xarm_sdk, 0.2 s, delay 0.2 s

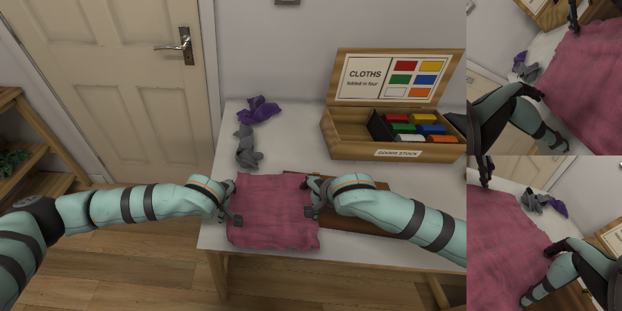R 496 -167 34, 0 0 -100, 98 18 0, 81, tips 13 -9 104, 18 88 105, 3 88 105. L 469 59 29, -1 0 -100, -97 24 1, 81, tips 12 9 103, 18 -88 105, 4 -88 105. Base. Head 5 38. Camera 159 7 563, 68 7 -73, 9 -100 -1
right.set_servo_cartesian([496.2, -167.0, 33.7, 180.0, 0.2, 100.2])
right.set_gripper_position(850)
right.move_thumb(12.7, -9.5, 103.6)
right.move_index(17.9, 87.7, 104.7)
right.move_middle(3.5, 88.0, 105.1)
left.set_servo_cartesian([469.4, 58.7, 28.5, 179.7, 0.0, -103.9])
left.set_gripper_position(850)
left.move_thumb(12.5, 9.3, 103.5)
left.move_index(18.0, -87.6, 104.6)
left.move_middle(3.6, -87.7, 105.0)
base.move(0.0, 0.0, 0.0)
head.move(5.0, 38.1)

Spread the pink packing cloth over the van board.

right.set_servo_cartesian([494.9, -169.1, 35.7, 180.0, 0.1, 99.0])
right.set_gripper_position(642)
right.move_thumb(12.7, 2.8, 104.7)
right.move_index(17.8, 74.9, 104.8)
right.move_middle(3.5, 74.2, 105.1)
left.set_servo_cartesian([472.6, 54.8, 30.9, 179.5, 0.0, -101.9])
left.set_gripper_position(574)
left.move_thumb(12.6, -7.4, 104.1)
left.move_index(18.0, -72.1, 105.2)
left.move_middle(3.7, -73.4, 105.0)
base.move(0.0, 0.1, 0.0)
